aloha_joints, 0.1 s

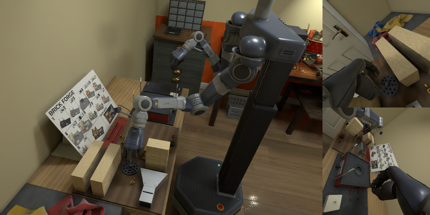R joints 79 19 -62 127 56 -94 -54, 395 -189 243, 34 0 -94, 46 87 17, 0, tips 15 43 124, 24 50 125, 6 49 124, -10 43 56, -22 42 51. L joints -17 34 51 80 -56 -79 54, 481 431 100, 0 0 -100, -2 -100 0, 36, tips 15 -21 124, 24 -72 125, 6 -72 125, -10 -40 66, -21 -39 60. Torso joints 669. Base. Camera 286 1029 832, 11 -80 -59, -98 -19 8
[-0.303, 0.591, 0.896, 1.389, -0.979, -1.381, 0.950, 0.37, 0.015, -0.021, 0.124, 0.024, -0.072, 0.125, 0.006, -0.072, 0.125, -0.010, -0.040, 0.066, -0.021, -0.039, 0.060, 1.372, 0.327, -1.082, 2.224, 0.978, -1.637, -0.936, 0.00, 0.015, 0.043, 0.124, 0.024, 0.050, 0.125, 0.006, 0.049, 0.124, -0.010, 0.043, 0.056, -0.022, 0.042, 0.051, 0.669, 0.000, 0.000, 0.000]

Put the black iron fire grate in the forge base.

[-0.299, 0.551, 0.902, 1.317, -0.964, -1.312, 1.021, 0.37, 0.015, -0.021, 0.124, 0.024, -0.072, 0.125, 0.006, -0.072, 0.125, -0.010, -0.040, 0.066, -0.021, -0.039, 0.060, 1.372, 0.327, -1.082, 2.223, 0.978, -1.637, -0.937, 0.00, 0.016, 0.055, 0.119, 0.022, 0.044, 0.123, 0.005, 0.044, 0.122, -0.010, 0.043, 0.056, -0.021, 0.042, 0.051, 0.669, 0.000, 0.000, 0.000]
